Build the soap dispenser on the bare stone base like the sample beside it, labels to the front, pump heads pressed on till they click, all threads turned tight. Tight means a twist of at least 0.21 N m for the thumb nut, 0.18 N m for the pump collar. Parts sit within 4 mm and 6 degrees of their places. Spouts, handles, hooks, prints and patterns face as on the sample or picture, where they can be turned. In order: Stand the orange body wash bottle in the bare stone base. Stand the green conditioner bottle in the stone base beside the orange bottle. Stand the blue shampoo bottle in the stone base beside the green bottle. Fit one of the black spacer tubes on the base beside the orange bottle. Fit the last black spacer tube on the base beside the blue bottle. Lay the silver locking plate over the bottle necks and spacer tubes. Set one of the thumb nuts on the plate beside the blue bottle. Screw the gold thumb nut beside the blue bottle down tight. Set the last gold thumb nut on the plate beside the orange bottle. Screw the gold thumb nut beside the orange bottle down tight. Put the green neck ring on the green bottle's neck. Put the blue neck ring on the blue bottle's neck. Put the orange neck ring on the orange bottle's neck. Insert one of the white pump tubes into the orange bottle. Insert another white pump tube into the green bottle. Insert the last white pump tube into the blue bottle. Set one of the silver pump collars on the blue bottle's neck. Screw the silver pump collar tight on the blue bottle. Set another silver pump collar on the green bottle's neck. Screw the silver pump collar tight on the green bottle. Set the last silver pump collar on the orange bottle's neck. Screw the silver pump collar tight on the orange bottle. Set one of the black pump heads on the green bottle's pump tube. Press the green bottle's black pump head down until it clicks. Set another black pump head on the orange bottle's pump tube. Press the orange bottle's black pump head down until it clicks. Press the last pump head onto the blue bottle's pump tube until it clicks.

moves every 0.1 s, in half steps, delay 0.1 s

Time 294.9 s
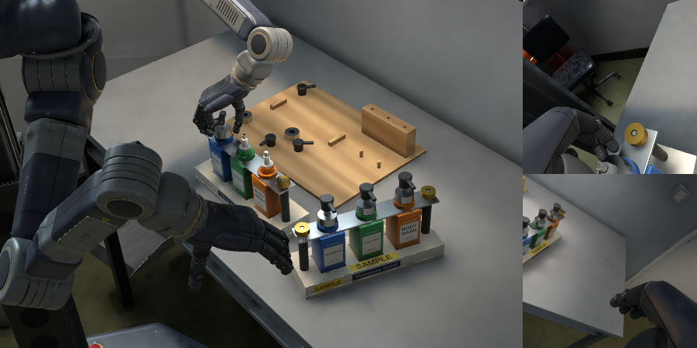C539 R477693441500600500592500540096t515488623i521606624m504606625r487607622l472604602e406698447 L459751602500600500599500511039t515480624i524426625m506426625r490460565l478461559e440681661

L498498503500410500500e428522547
L497500501500410500500
L497500501500412500500t500497500i500503500m500503500e416522537
L497498501500442500500t500495500i500505500m500505500
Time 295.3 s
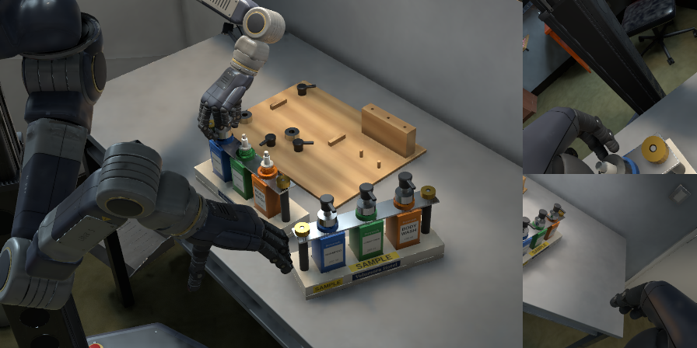C539 R477693442500600500592500540096t515488623i521606624m504606625r487607622l472604602e407698447 L458751602500600500576500565039t515481624i524426625m506426625r490460566l479461559e428685668

L497498501500478500500m500505500
Lt500496500i500504500m500505500
L500500500500504500500t500501500i500504500m501500500
L499500502500514500500i500504500
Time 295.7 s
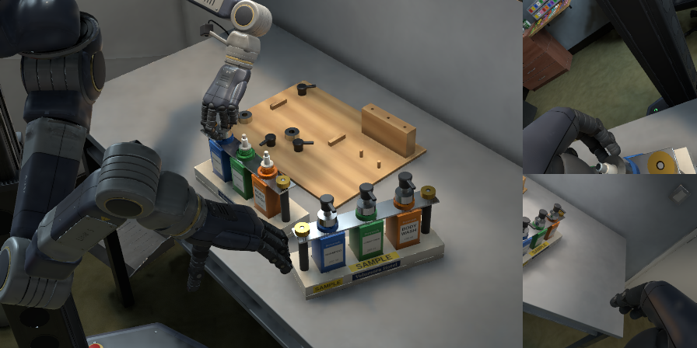C539 R477693441500600500592500540096t515488623i521606624m504606625r487607622l472604602e407697447 L458750602500600500556500583030t515477624i524431625m506431626r490460566l479461559e421687671

L496500502500524500500t500497499i500501500m500502499
L497500501500528500500t501486497i499504499m499507498r500500498l500500498
L499500502500528500500t501485497i499506498m499508498r500500497
L499500502498528499500t500485497i499508498m500508498r500500497l501500497
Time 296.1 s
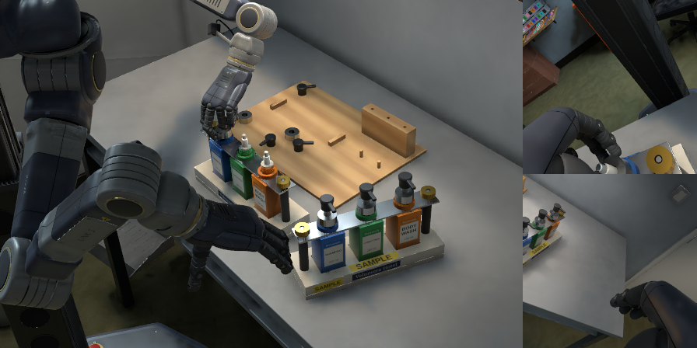C539 R477693441500600500592500540096t515488623i521606624m504606625r487607622l472604602e407697447 L458750602500600500568500574029t516476624i524432625m506431625r490460566l479461559e425686669

L499498502499528497500t499483496i499509498m500509497r500500497
L497498501501528498500t498481495i499510497m500510496r500500497l501500498e532486488
L497498501500530500500t498479494i499511497m500511496r500500497l500500498
L499498502500530500500t497478493i498512496r500500497l500500498
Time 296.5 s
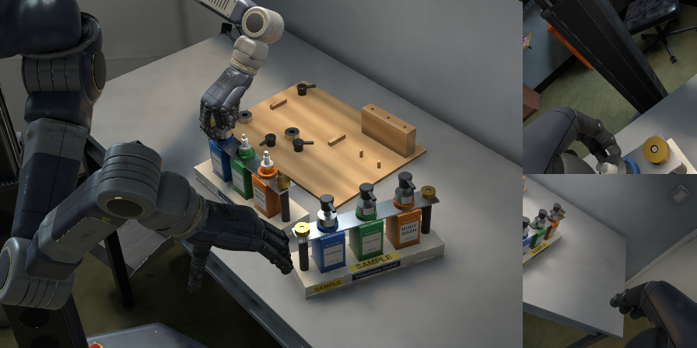C539 R477693441500600500592500540096t515488623i521606624m504606625r487607622l472604602e407698447 L458751602500600500583500556027t519475624i524433625m506433625r490460561l479461556e432684666

L497498501500528500500t495478493i498511497l500500498
L497500501500528500500r500499497l500499498
L496500502500528500500
L498498503500520500500t492478493l500499498
